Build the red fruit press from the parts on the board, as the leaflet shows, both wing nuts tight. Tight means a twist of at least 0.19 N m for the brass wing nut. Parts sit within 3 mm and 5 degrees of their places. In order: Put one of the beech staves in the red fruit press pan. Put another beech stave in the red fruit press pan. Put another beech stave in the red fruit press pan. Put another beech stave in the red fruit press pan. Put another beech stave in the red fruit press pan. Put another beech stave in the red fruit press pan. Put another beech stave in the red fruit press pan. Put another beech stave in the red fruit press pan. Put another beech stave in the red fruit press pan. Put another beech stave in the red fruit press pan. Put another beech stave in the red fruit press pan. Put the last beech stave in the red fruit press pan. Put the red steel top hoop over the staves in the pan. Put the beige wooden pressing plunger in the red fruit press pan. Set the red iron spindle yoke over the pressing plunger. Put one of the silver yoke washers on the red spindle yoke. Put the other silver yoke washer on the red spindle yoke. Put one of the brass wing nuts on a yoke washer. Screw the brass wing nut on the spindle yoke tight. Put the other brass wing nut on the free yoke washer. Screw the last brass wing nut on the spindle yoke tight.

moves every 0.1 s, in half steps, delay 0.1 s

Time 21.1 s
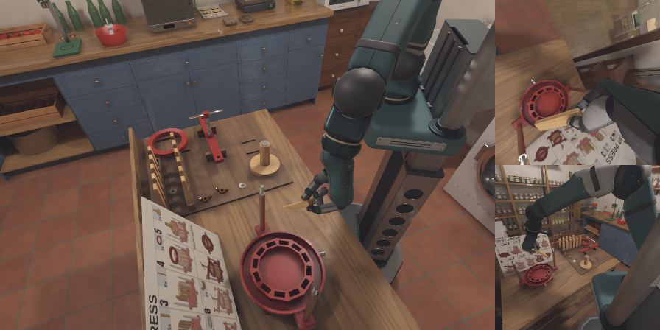C545 R525617336448582523535546418000t515538625i515560626m506544565e585526413

R481594476
R482590488
R482582499497502501500
R485566510497504501500
R489550512
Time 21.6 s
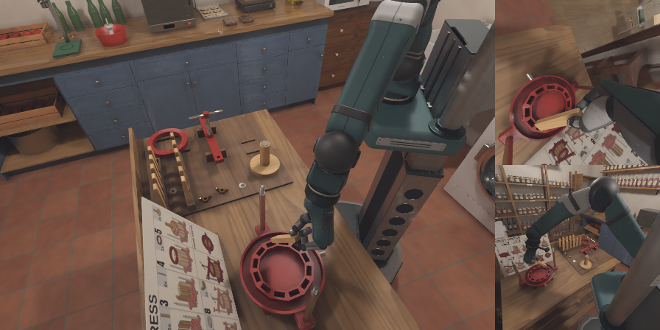C545 R520642331448582524534546418000t515538625i515560626m506544565e577537402

R494528508500502500500
R498508504
hold
hold
hold
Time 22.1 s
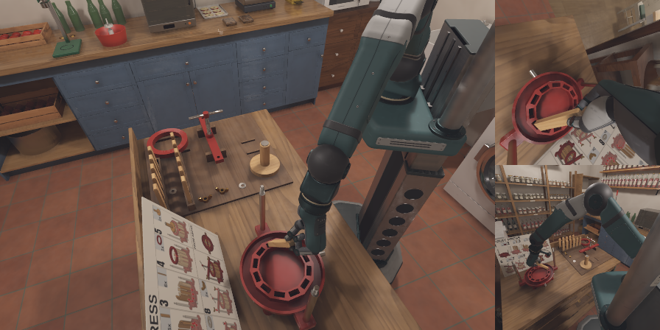C545 R518649333448582525532545417000t515538625i515560626m506544565e575539400

hold
hold
hold
hold
R497508501500498500500
R497516501
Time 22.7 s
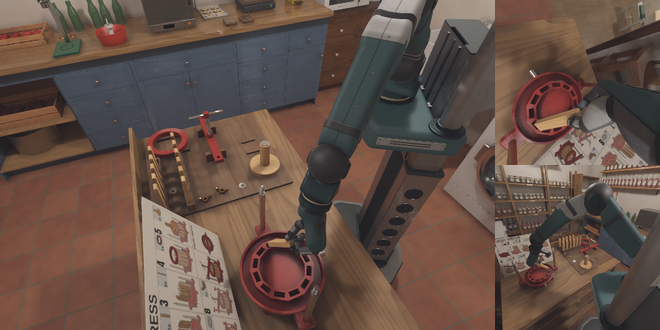C545 R518649333448582524532545417000t515538625i515560626m506544565e575539400

R497516501
R500512500
hold
hold
R504500502
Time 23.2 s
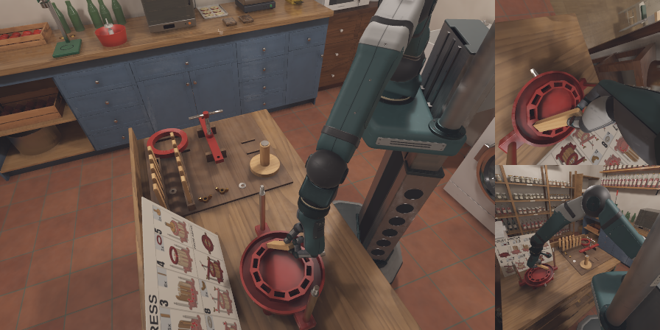C545 R518652333448582524533546417000t515538625i515560626m506544565e574541399

R508500502
hold
R501500503
R498504504
R497504505
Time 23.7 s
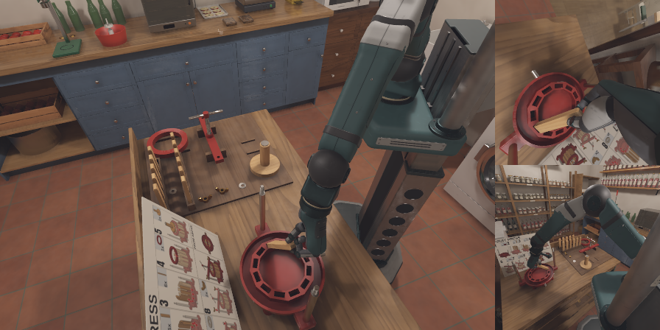C545 R519652333448582524533545417000t515538625i515560626m506544565e574541399

R497500514499500502500
R493494526501498503500
R491492529
R488494527502500501500
R480496525502500501500
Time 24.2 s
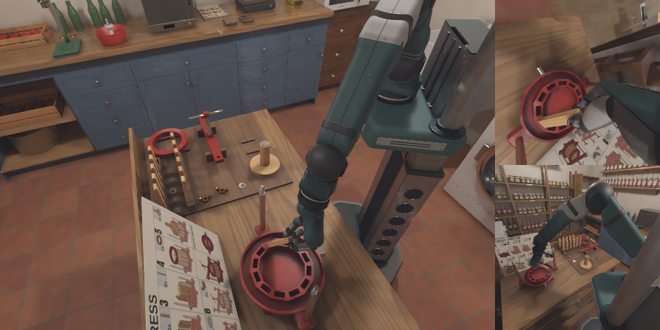C545 R518651337446581524533546418000t515538625i515560626m506544565e574538402

R470498522504500502500
R467502523
R467504523504498502500
R476502523
R482500525501500503500
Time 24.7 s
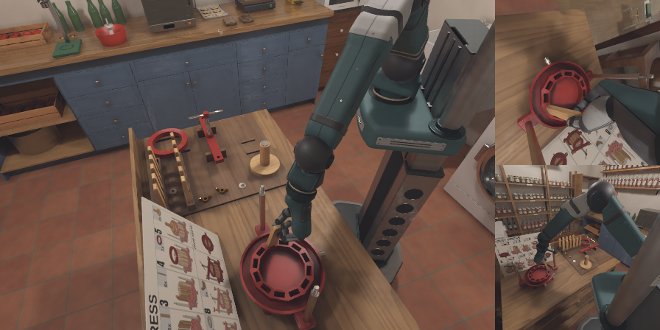C545 R511651343445580525533548419000t516537625i515561626m506544565e572538404

R487504520
R491508513
R494510508t499508497i502490497m500501500
R494508506
hold
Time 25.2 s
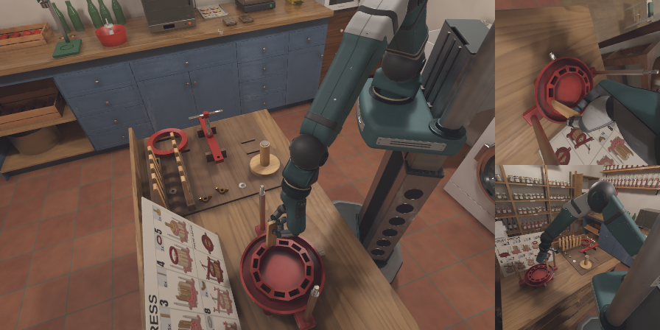C545 R509652346444579525532549419001t516537625i515562626m506544565e571538405

R494502506
hold
hold
R495486504
R495472504
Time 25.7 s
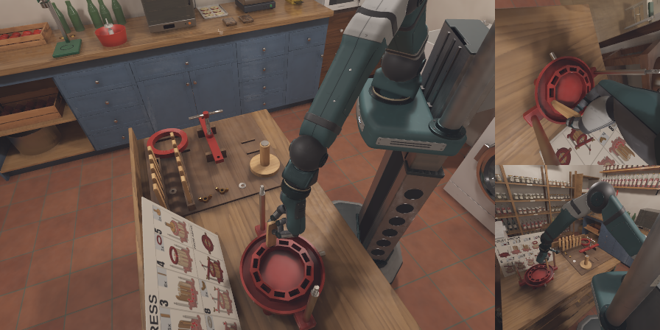C545 R509652346444579525532549419002t516536625i516561626m507545565e570538405

R495478504
hold
hold
Rt498509498
hold
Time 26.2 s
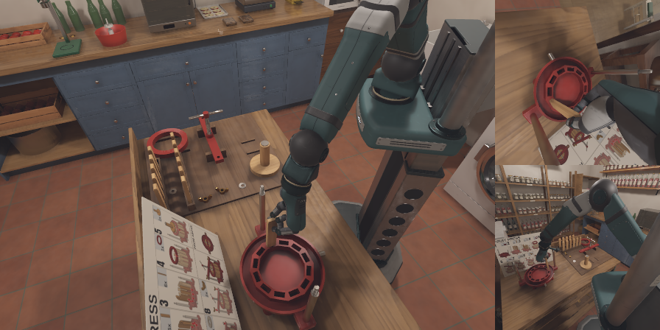C545 R509649346444579525532549419002t516536625i516561626m507545565e572537406

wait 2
R497500505
R497500505502498501500
R497506505502496501500
R498512504504494502500
R498512504502494501500
R496510503
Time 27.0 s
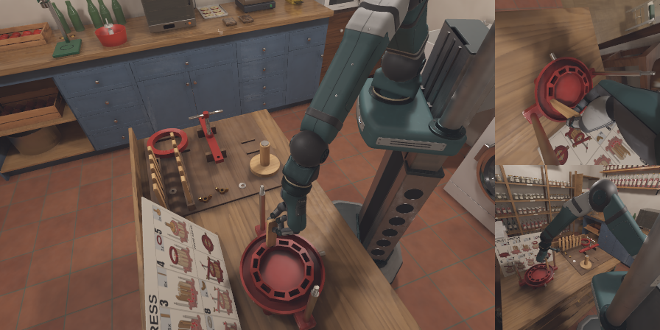C545 R509650346443578524534550420002t516536625i516562626m507545565e571537406

R497512505
R497516505
R494516508
R493514510
R494520511
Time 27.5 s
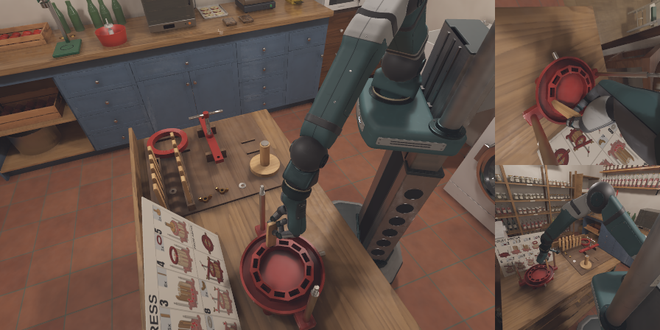C545 R509653346442578524535550421002t516536625i516562626m507545565e570538405

R494524508503500499500
R494520508
R493514510
hold
hold
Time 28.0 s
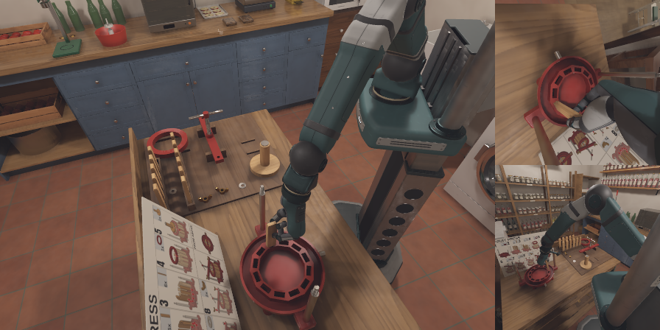C545 R509657347442578524535550421003t515536625i515563626m507545565e569540403

hold
R494492508
R494480508
R492472507
R494474508
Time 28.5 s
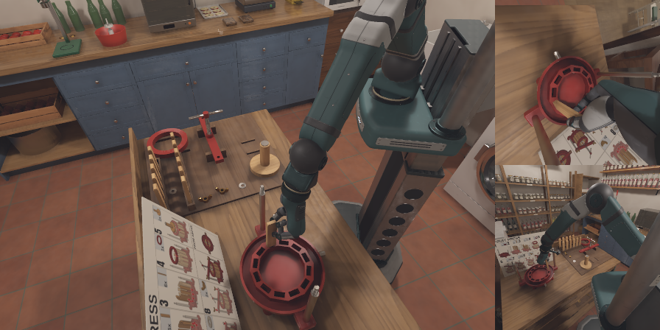C545 R509654347442578524535550421002t516537625i515564626m507545565e570539404

R494484508
hold
hold
hold
hold
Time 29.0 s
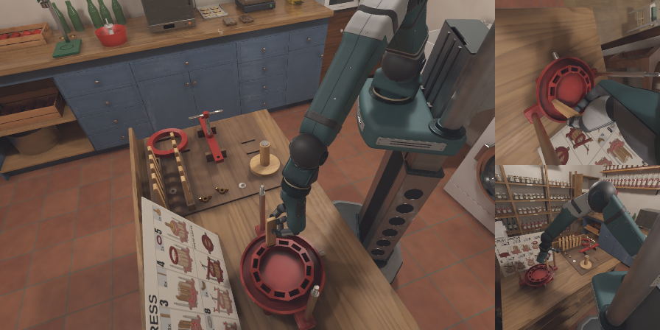C545 R509652347442578524535550421002t516537625i515564626m507545565e571538405

Rt497507497i502488497
hold
hold
hold
R501498512494498508500
R509494516484496517500
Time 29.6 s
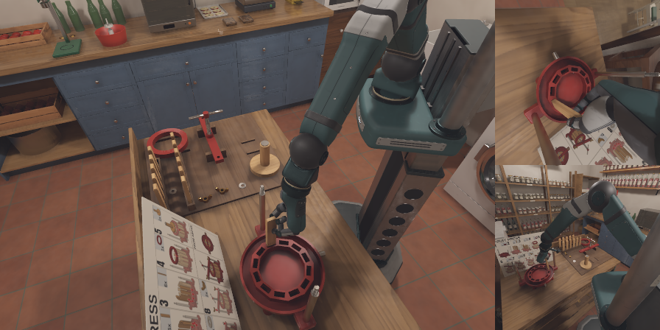C545 R509652347442578523535550421002t515537624i515563626m507545565e571538405

R515492519482494520500
R513492518483494518500t500508498
R507496508489496512500
R501498503
hold
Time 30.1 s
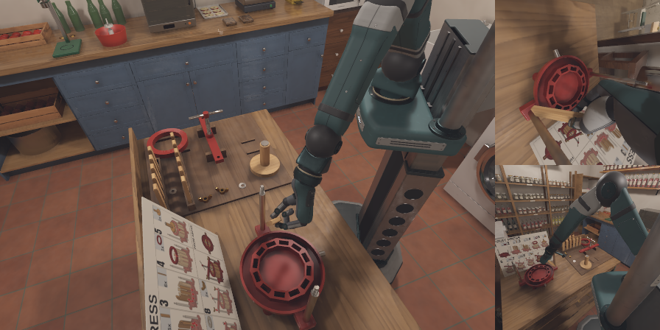C545 R511650349430571511531544416000t512537624i516560625m507545565e575532410

Rt503508498
hold
hold
hold
hold
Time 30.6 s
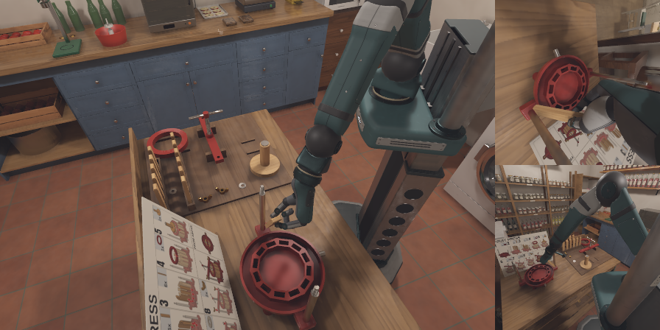C545 R511650350430571511531544416000t514537625i516560625m507545565e575532410

hold
R506498492490500506500
R512498482482500513500
R515500476478500515500
R512500477476500515500t503508498
R512500477477500513500
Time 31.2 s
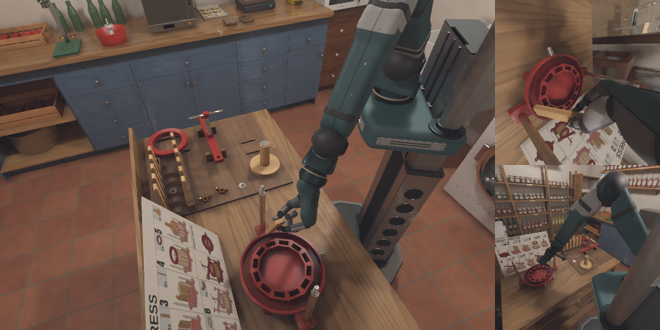C545 R513650346425566503528536411000t514537625i516560625m507545565e576532409

R513500480480500512500
R509500487487498507500
hold
R500500500499500502500
hold
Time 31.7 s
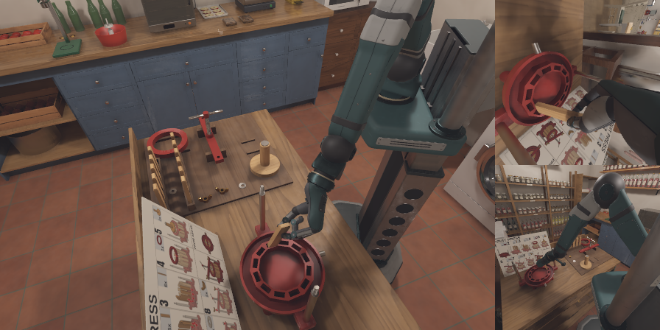C545 R515649341420560494526526407000t515537625i516560625m507545565e576533407

R502500501500500500500
hold
hold
hold
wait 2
R502510505503494506500
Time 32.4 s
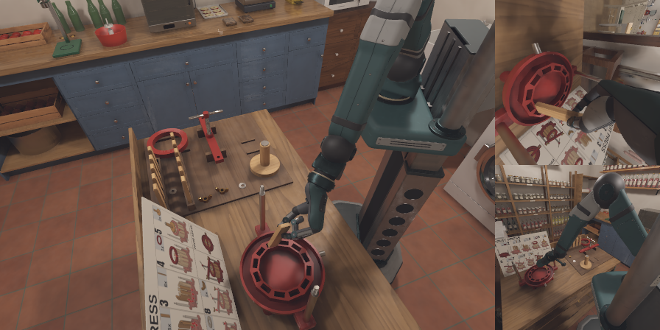C545 R515650342420560494526526407000t515537625i516560625m507545565e576533407

R501518510508488511500t503509498
R502520508507492508500
R501514503
hold
hold
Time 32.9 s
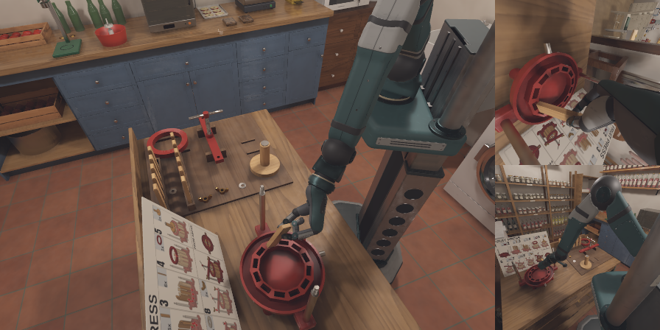C545 R515653343417555492529531410000t516537625i516560625m507545565e575535405

R504502502
R508502502499500497500
hold
R502502501500500500500
R499506502
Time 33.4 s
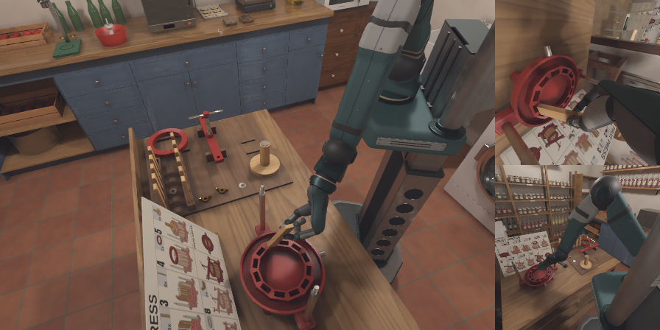C545 R516653343418556492530530409000t517538625i516559625m507545565e576535405

R498508504
R494508511501500503500
R491506516503500504500
R483506516504500505500t500508497
R474504511506498506500
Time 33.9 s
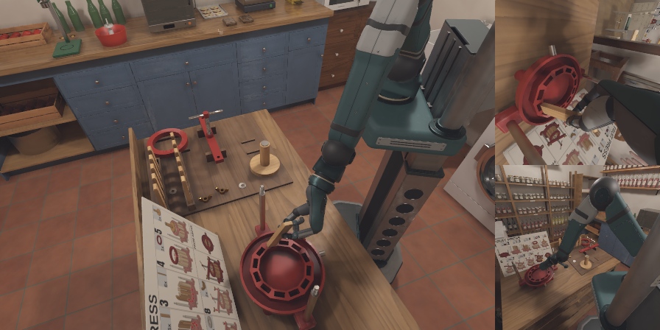C545 R515655345417555492529531410000t517538625i516560625m507545565e574535405

R472504510506498506500
R476504510504500505500
R484506509503500504500
R493510505
R496512503
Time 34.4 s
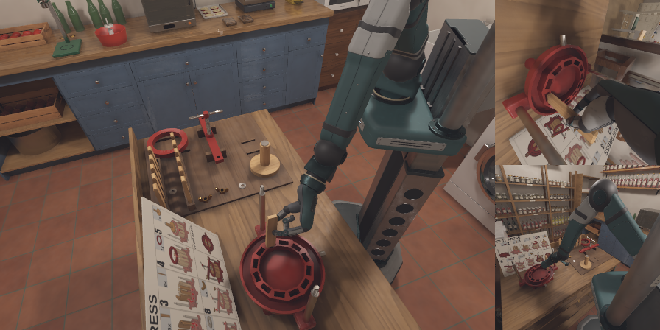C545 R510655347414551494528536411001t517536625i516560625m507545565e572537406

R497510501
hold
Rt499509497i501493498
hold
hold
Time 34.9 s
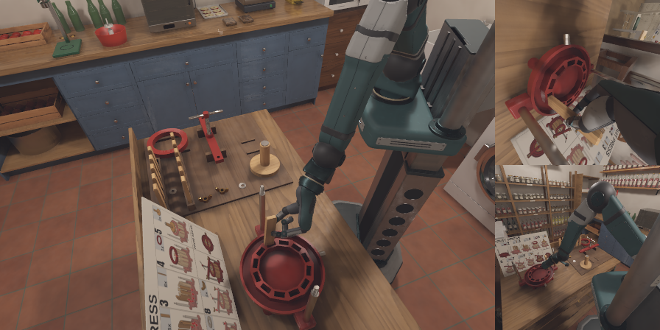C545 R509657348414551494528537411000t517537625i516560625m507545565e571538405

R503494495500498500500
R507488488502496501500
R511490479504492500500
R516498475507490499500
R517502473509488500500
